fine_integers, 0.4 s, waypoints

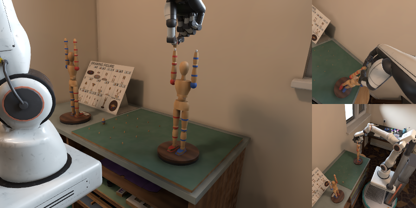R 512 -116 412, 6 3 -100, 99 12 6, 3, tips 25 49 154, 26 81 156, 9 64 89, -14 60 80, -31 59 73. Base. Camera -158 -517 435, 78 56 -29, 59 -81 4
51205,-11618,41246,20618,23377,894,289,2465,4861,15393,2622,8120,15595,931,6440,8933,-1416,6000,7963,-3096,5910,7275,0,0,0

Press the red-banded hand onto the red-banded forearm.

51141,-11604,40595,20626,23379,895,10,2529,5334,15205,2691,7675,15404,933,6449,8935,-1436,6038,7918,-3016,5879,7355,-16,9,1
